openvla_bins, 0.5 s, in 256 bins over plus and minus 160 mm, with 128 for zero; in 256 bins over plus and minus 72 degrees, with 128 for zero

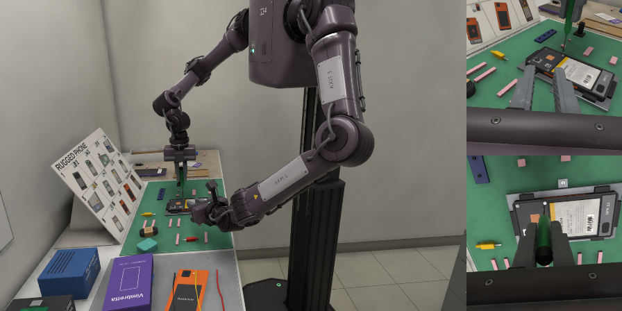R -190 81 1109, 0 94 34, 100 -3 8, 14. L -127 153 969, -58 -7 81, 80 -21 56, 20. Base. Camera 562, 0 -94 -34

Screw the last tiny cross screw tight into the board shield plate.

130 126 128 128 34 94 0 128 128 128 128 128 128 46 128 128 128
